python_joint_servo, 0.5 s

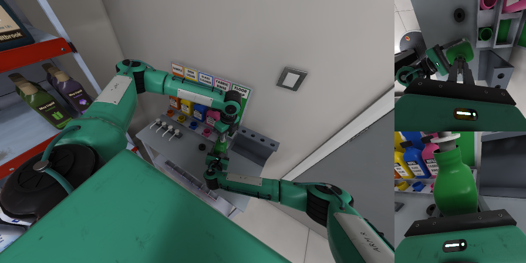R joints 58 -1 -115 88 -19 -82 -70, 541 166 82, 92 25 -29, 26 -96 0, 62. L joints 86 41 -99 110 83 -80 143, 532 161 208, 0 0 -100, 95 -30 0, 13. Torso joints 709. Base. Camera 120 44 736, 54 35 -76, 55 -84 0
right.servo_j([1.017, -0.022, -2.008, 1.533, -0.324, -1.426, -1.217])
right.gripper.move(0.062)
left.servo_j([1.505, 0.708, -1.730, 1.918, 1.450, -1.399, 2.491])
left.gripper.move(0.013)
torso.move(0.709)
base.move(0.000, 0.000, 0.000)

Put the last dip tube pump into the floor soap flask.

right.servo_j([1.016, -0.023, -2.008, 1.531, -0.322, -1.423, -1.217])
right.gripper.move(0.057)
left.servo_j([1.486, 0.706, -1.737, 1.912, 1.432, -1.385, 2.491])
left.gripper.move(0.009)
